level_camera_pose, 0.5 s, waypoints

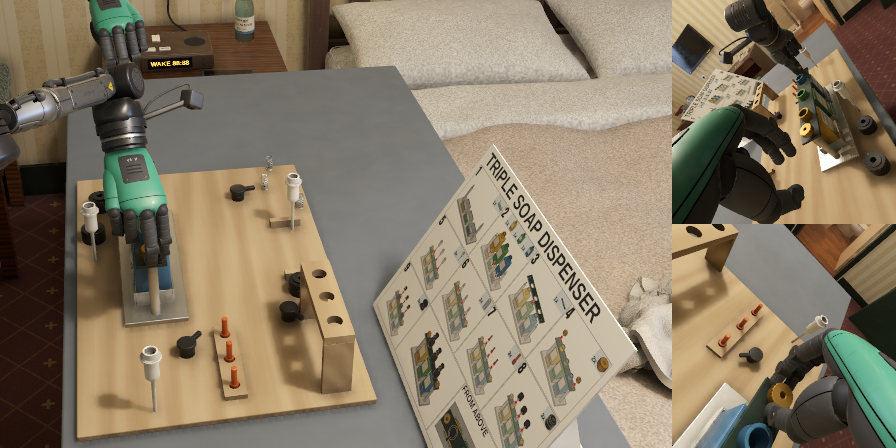R -216 772 1056, 0 100 0, 37 0 -93, 17, tips 16 30 124, 24 61 125, 6 64 126, -10 43 56, -22 42 51. L -322 699 1416, 18 95 -24, -35 30 89, 28, tips 15 -25 124, 24 -68 125, 7 -68 125, -10 -40 66, -21 -39 60. Base. Camera 902, 2 56 82, 100 -4 0
R446693514500600500537500407017t500500500i500500500m500500500r500500500l500500500 L419675604518595476465530589028t500500500i500500500m500500500r500500500l500500500 B500500500

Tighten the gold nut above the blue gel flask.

R446693514500600500470500405002t501511497i499494499m500492497
